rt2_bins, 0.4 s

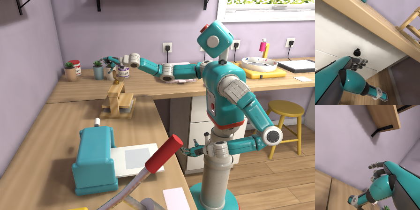R 591 -251 1018, 74 -12 -67, 61 -31 73, 45, tips 11 -6 80, 10 70 80, 4 28 49, -7 27 43, -15 26 39. L 228 102 728, 20 -96 -19, -89 -26 36, 63, tips 10 8 81, 14 -69 82, 3 -70 83, -8 -70 80, -19 -69 68. Camera 528 893 1360, -17 -88 -45, -98 19 0

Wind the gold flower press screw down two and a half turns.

0 74 155 126 132 151 128 72 128 128 128 128 128 128 128 128 128 128 128 128 128 128 128 128 128 128 128 128 128 0 128 128 128 128 128 128 128 128 128 128 128 128 128 128 128
